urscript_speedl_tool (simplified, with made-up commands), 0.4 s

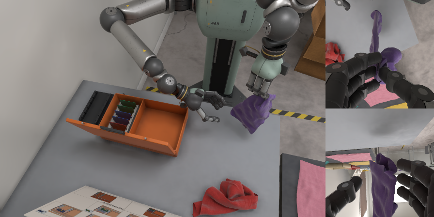R 153 759 479, 83 49 -26, 30 0 95, 50, tips 0 -35 145, 23 33 147, 0 33 147, -23 33 147. L 270 586 446, 7 99 -7, 76 -1 65, 0, tips 0 7 144, 23 -7 145, 0 -11 147, -23 -6 145. Base. Camera 896, -7 83 55, 100 9 0

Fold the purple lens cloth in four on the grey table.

right: speedl(in_tool([-0.005, 0.005, 0.004, 0.00, 0.00, 0.00]), a=5)
right: rq_move(163)
right: set_thumb([0.000, 0.005, 0.000])
right: set_index([0.000, -0.002, 0.000])
right: set_middle([0.000, -0.006, -0.003])
right: set_ring([0.000, -0.002, 0.000])
left: speedl(in_tool([0.000, 0.000, 0.000, 0.00, 0.00, 0.00]), a=5)
left: rq_move(255)
left: set_thumb([0.000, 0.000, 0.000])
left: set_index([0.000, 0.000, 0.000])
left: set_middle([0.000, 0.000, 0.000])
left: set_ring([0.000, 0.000, 0.000])
set_base([0.000, 0.000, 0.000])
